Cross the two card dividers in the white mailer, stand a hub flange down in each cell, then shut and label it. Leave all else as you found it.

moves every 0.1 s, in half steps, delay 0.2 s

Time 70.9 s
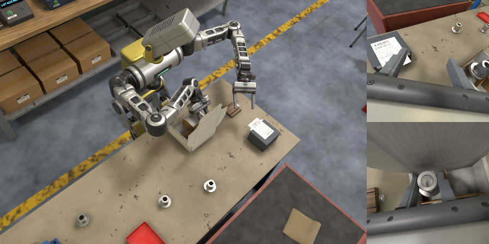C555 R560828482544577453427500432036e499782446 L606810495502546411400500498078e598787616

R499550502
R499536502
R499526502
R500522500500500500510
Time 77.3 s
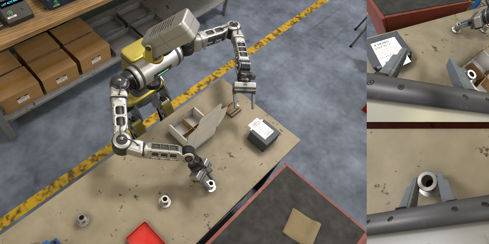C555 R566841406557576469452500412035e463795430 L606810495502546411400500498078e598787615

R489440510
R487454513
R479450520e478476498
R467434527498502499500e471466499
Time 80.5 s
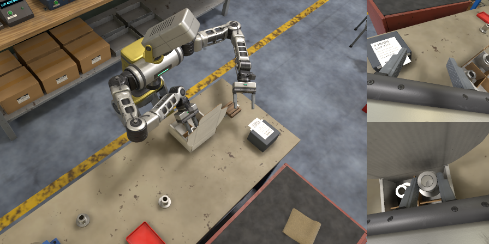C555 R545825467544576453428500431035e479776435 L606810495502546411400500498078e598787616

R499536502501500498500
R499552502
R497558501
R499550502
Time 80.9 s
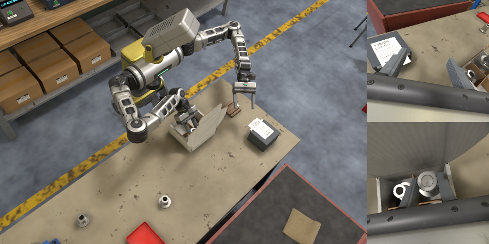C555 R545829467545576453428500431035e479778435 L606810495502546411400500498078e598787616

R500536500
R500526500e507508504
R500522500500500500510
R500510500498500499507
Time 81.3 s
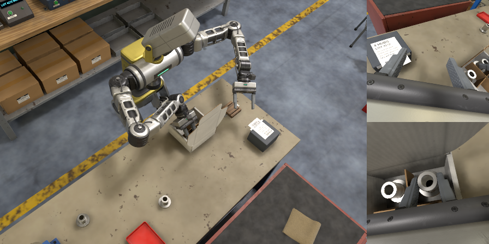C555 R545841467545576453428501431035e481785434 L606810495502546411400500498078e598787616

hold
hold
hold
hold
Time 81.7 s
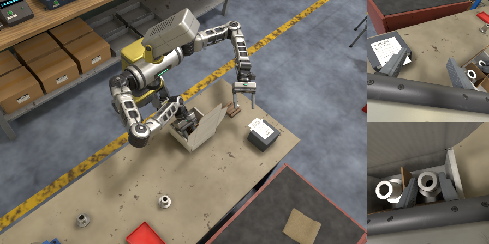C555 R545843467545576453428500431042e481786435 L606810495502546411400500498078e598787616

R495476504
R490450508
R485424510
R480410506500500500504
R473404491e458444496
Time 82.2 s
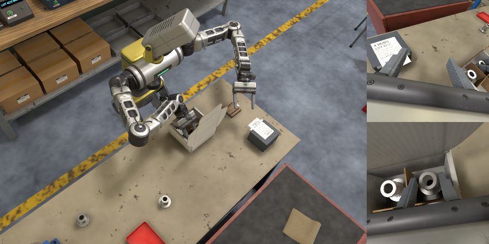C555 R544836468545576453427501431042e480781434 L606810495502546411400500498078e598787616

R465404472500498500503e431446491
R459408459500496500500
R457416455
R459434456500498500500
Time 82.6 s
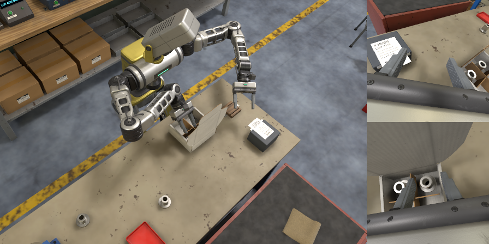C555 R537815465546576453428501430049e466770433 L606810495501546411400500499078e598787616

R464452459500498500504
R472468465
R479478469499498502503
R474482458
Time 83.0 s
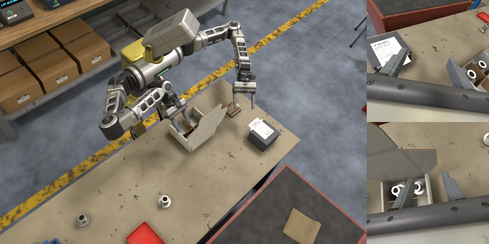C555 R529802456547576455430501429053e450769432 L606810495501546411400500499078e598787616

R464482439498496499504
R461492418
R465504404500496500500
R474516396500496500500
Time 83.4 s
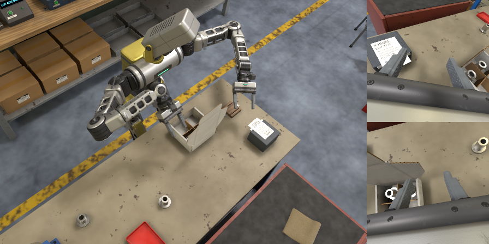C555 R524799448548576455431500427060e440772432 L606810495501546411400500498078e598787616

R482524394
R494532394498498499500e461520514
R502536396497496501503
R508536397
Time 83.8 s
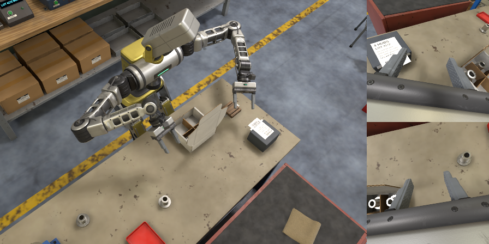C555 R518801427549576457433501426060e424781435 L606810495502546411400500498078e598787616

R514540399500498500500
R521540399
R526540399
R529540401498498499500
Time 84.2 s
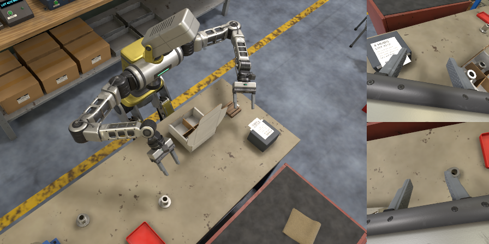C555 R519809405550576457435500424063e422784436 L606810495502546411400500498078e598787616

R532540405
R533538410
R532534419500498500500
R527524437
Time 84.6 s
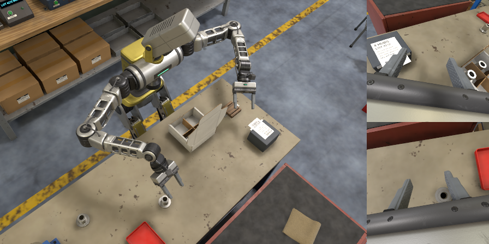C555 R525819381550575458435500424063e433787432 L606810495502546411400500498078e598787616

R520516459
R511508481
R506502494
hold
